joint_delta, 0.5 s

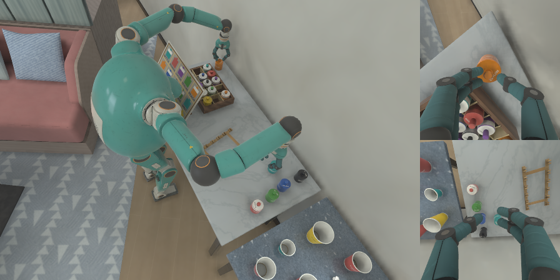R joints 88 115 -68 97 110 -99 -85, 334 -542 1108, -1 0 -100, 0 100 0, 25, tips 0 -21 145, 12 20 147, -12 20 147. L joints 93 48 -95 53 -74 72 -15, 611 290 866, 0 1 -100, 80 -59 -1, 24, tips 0 21 146, 12 -20 146, -12 -20 147. Torso joints 473. Base. Camera -145 -795 1970, 31 43 -85, 88 -46 9

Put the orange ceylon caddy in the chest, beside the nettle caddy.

Rt500499499i500500500m500500500 L491493500491498491497482t500493500i500507501m500510500 B500500500
